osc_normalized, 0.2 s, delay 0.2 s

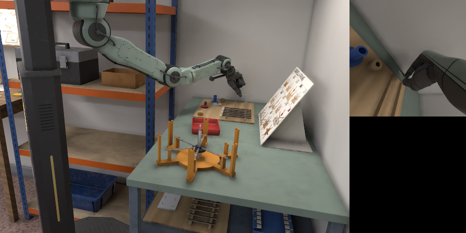R 949 102 65, 42 -28 -86, 72 68 13, 0, tips 19 47 148, 22 67 150, 8 54 76, -13 51 67. Base. Camera -207 -1142 470, 47 82 -32, 87 -49 3

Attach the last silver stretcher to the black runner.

[0.003, 0.000, 0.120, 0.000, 0.000, 0.000, 1.00, 0.000, 0.000, 0.000, 0.000, 0.000, 0.000, 0.000, 0.000, 0.000, 0.000, 0.000, 0.000, 0.000, 0.000, 0.000]
